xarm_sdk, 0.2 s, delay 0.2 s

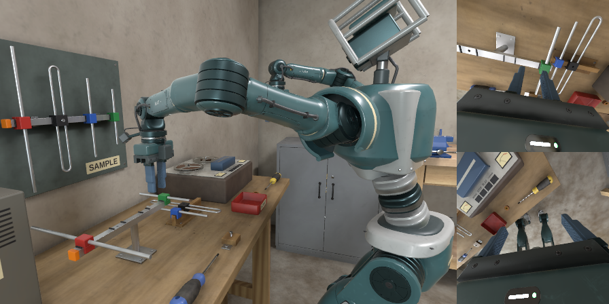R 458 -85 304, 0 0 -100, 0 -100 0, 110. L 398 514 151, -1 1 -100, 44 -90 -1, 33. Base. Camera -249 823 366, 74 -65 -18, -67 -75 -2
right.set_servo_cartesian([457.6, -84.6, 304.5, 180.0, 0.0, 0.0])
right.set_gripper_position(850)
left.set_servo_cartesian([397.5, 513.7, 151.1, -179.3, 0.2, 25.8])
left.set_gripper_position(252)
base.move(0.0, 0.0, 0.0)

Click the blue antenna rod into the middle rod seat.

right.set_servo_cartesian([457.5, -84.7, 305.1, 180.0, 0.0, 0.0])
left.set_servo_cartesian([431.3, 443.3, 142.3, -179.9, 0.0, 25.9])
base.move(-0.1, 0.0, 0.0)
